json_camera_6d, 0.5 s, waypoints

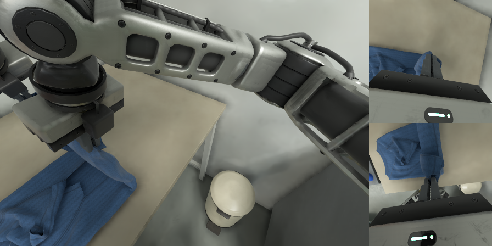R -168 34 286, -30 59 75, 51 -57 65, 4. L -377 -63 372, -36 28 89, 55 -70 45, 3. Base. Head 0 48. Camera 923, 0 -67 -74
{"right": {"position": [-0.168, 0.034, 0.286], "rotation": [-0.809, -0.575, 0.125, 0.505, -0.570, 0.648], "gripper": 0.004}, "left": {"position": [-0.377, -0.063, 0.372], "rotation": [-0.753, -0.650, -0.101, 0.549, -0.705, 0.450], "gripper": 0.003}, "base": [0.000, 0.000, 0.000], "head": [0.000, 0.839]}

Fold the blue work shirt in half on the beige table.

{"right": {"position": [-0.153, 0.028, 0.292], "rotation": [-0.778, -0.610, 0.154, 0.554, -0.547, 0.628], "gripper": 0.006}, "left": {"position": [-0.354, -0.079, 0.385], "rotation": [-0.728, -0.682, -0.073, 0.595, -0.681, 0.426], "gripper": 0.000}, "base": [0.000, 0.000, 0.058], "head": [-0.001, 0.838]}
